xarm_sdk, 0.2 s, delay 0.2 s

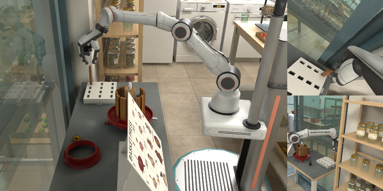R 840 -113 179, -5 -1 -100, 99 14 -5, 7, tips 22 46 176, 22 87 178, 9 62 106, -14 57 94, -31 56 84. Base. Camera 389 1469 870, 7 -87 -49, -99 -10 2
arm.set_servo_cartesian([839.7, -113.4, 179.3, -176.9, -0.1, 97.9])
arm.set_gripper_position(44)
arm.move_thumb(21.7, 46.0, 176.2)
arm.move_index(22.4, 86.7, 178.5)
arm.move_middle(9.1, 61.9, 105.7)
arm.move_ring(-14.0, 57.2, 93.8)
arm.move_little(-30.7, 55.6, 84.2)
base.move(0.0, 0.0, 0.0)

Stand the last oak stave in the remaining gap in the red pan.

arm.set_servo_cartesian([840.9, -113.2, 176.8, -177.3, 0.2, 97.9])
arm.set_gripper_position(45)
arm.move_thumb(21.8, 45.9, 176.2)
arm.move_index(21.7, 87.3, 177.7)
arm.move_middle(9.1, 61.9, 105.8)
arm.move_ring(-14.1, 57.3, 93.6)
arm.move_little(-30.4, 55.5, 84.2)
